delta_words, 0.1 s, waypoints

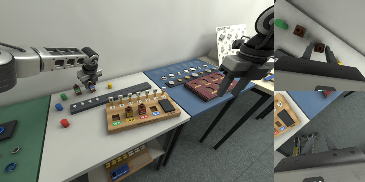R 308 238 287, 0 100 0, 100 0 4, 40. L -265 372 515, -30 91 27, 67 0 74, 40. Base. Camera 1240, 0 63 78, 100 0 0

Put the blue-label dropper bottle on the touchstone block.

R left 1 up 1 L down 1 cw 1 B501500500
